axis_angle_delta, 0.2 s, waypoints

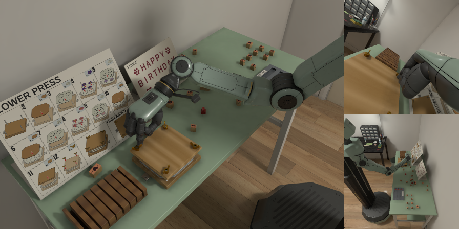R 425 631 77, -8 38 -92, -16 91 39, 0, tips 28 53 96, 23 59 149, 8 53 89, -13 48 80. Base. Camera -181 922 823, 60 -41 -69, -57 -82 -1

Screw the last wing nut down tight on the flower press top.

position: -0.6 0.0 0.0; rotation: -0.16 0.27 -0.95 0.3; thumb: 0.0 0.0 0.0; index: 0.1 -0.7 -0.2; middle: 0.0 0.0 0.0; ring: 0.0 0.0 0.0
base: 0.0 0.0 0.0
